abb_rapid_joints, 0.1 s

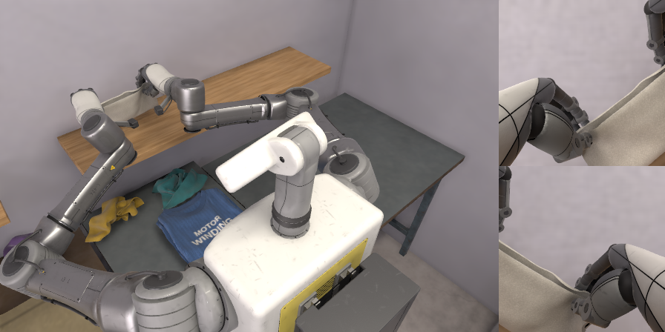R joints 71 46 -61 107 5 -69 80, 785 -86 508, 70 6 -71, 71 6 70, 3, tips 18 45 133, 25 63 136, 6 65 136, -11 56 132. L joints 61 38 -46 107 2 -70 65, 782 91 504, 70 -8 -71, -71 8 -70, 2, tips 18 -45 132, 25 -63 135, 6 -64 136, -11 -58 132. Torso joints 812. Base. Camera -232 330 1139, 57 -47 -67, -64 -77 0
T_ROB_R: MoveAbsJ [70.7,45.9,-61.5,107.1,4.8,-69.3,80.2], vmax, fine, tool0;
T_ROB_R: g_MoveTo 2.9;
T_ROB_R: Set_thumb [17.8,45.0,132.5];
T_ROB_R: Set_index [24.5,63.1,136.4];
T_ROB_R: Set_middle [6.1,65.2,136.1];
T_ROB_R: Set_ring [-11.0,56.1,131.9];
T_ROB_L: MoveAbsJ [60.7,38.1,-46.4,107.2,2.2,-69.8,65.2], vmax, fine, tool0;
T_ROB_L: g_MoveTo 2.3;
T_ROB_L: Set_thumb [17.8,-44.9,132.1];
T_ROB_L: Set_index [24.9,-63.2,135.2];
T_ROB_L: Set_middle [6.2,-63.8,136.0];
T_ROB_L: Set_ring [-11.0,-57.9,131.7];
Set_torso [812.1];
Set_base [0.0,0.0,0.0];

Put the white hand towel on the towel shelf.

T_ROB_R: MoveAbsJ [70.8,43.8,-62.2,100.1,3.2,-63.9,80.6], vmax, fine, tool0;
T_ROB_R: g_MoveTo 0.0;
T_ROB_R: Set_thumb [18.8,62.0,125.5];
T_ROB_R: Set_index [22.2,46.7,130.0];
T_ROB_R: Set_middle [5.8,56.4,132.2];
T_ROB_R: Set_ring [-11.0,56.4,131.6];
T_ROB_L: MoveAbsJ [61.5,36.6,-46.8,99.8,1.3,-63.8,65.3], vmax, fine, tool0;
T_ROB_L: g_MoveTo 0.0;
T_ROB_L: Set_thumb [18.8,-60.9,125.1];
T_ROB_L: Set_index [22.9,-50.1,130.1];
T_ROB_L: Set_middle [6.0,-56.0,132.6];
Set_torso [810.8];
Set_base [0.1,0.2,0.0];
